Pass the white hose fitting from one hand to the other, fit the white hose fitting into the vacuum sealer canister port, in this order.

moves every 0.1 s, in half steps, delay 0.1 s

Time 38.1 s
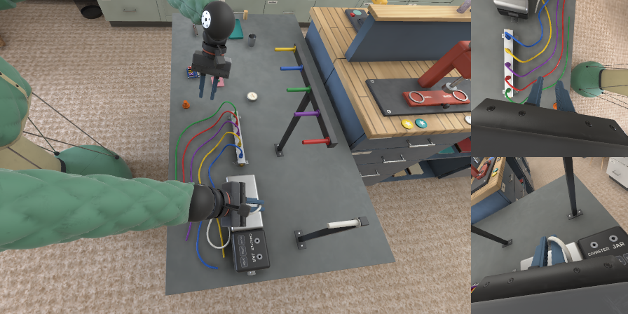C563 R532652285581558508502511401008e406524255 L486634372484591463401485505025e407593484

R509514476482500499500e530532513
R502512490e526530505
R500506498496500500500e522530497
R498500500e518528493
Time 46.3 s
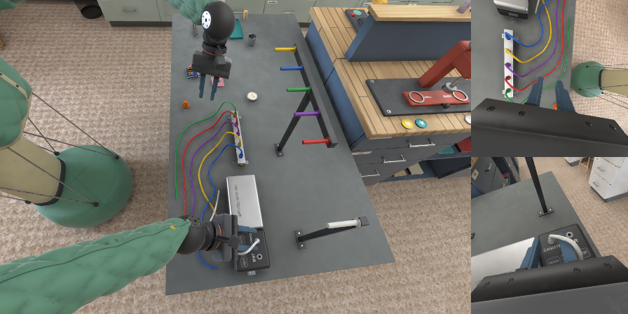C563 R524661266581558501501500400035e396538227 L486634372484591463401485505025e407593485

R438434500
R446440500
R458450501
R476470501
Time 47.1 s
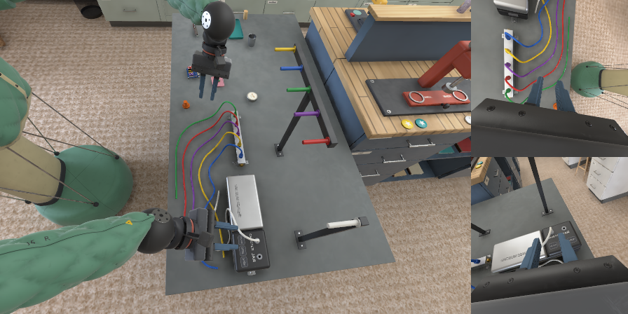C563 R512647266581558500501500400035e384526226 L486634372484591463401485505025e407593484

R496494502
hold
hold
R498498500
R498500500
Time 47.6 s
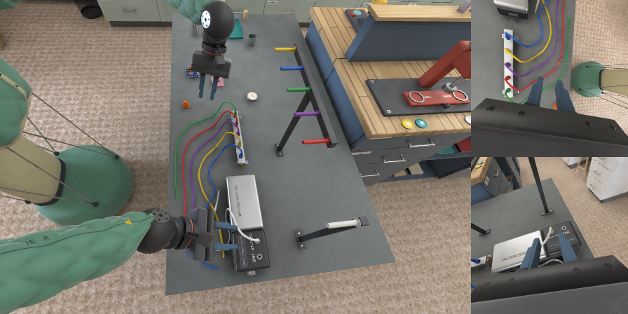C563 R511647266581558500501500400035e384526226 L486634372484591463401485505025e407593484

hold
hold
hold
hold
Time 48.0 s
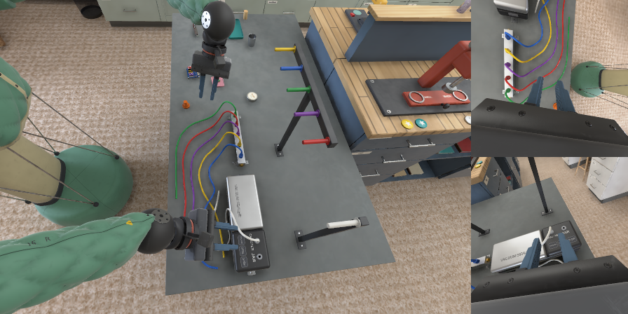C563 R511648266581558500501500400035e384526226 L486634372484591463401485505025e407593484

hold
hold
hold
hold
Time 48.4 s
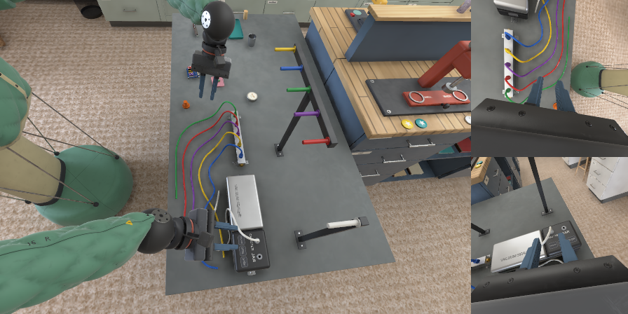C563 R511648266581558500501500400035e384526226 L486634372484591463401485505025e407593484

hold
hold
hold
hold
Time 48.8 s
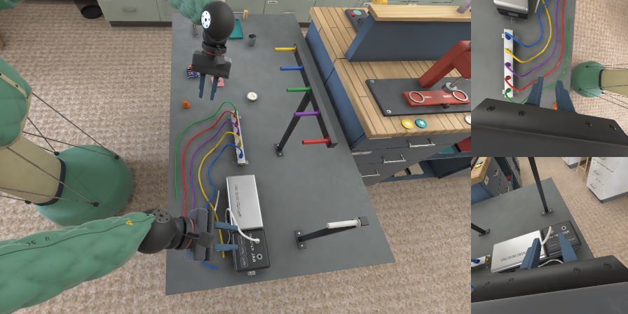C563 R512648266581558500501500400035e384526226 L486634372484591463401485505025e407593484

done
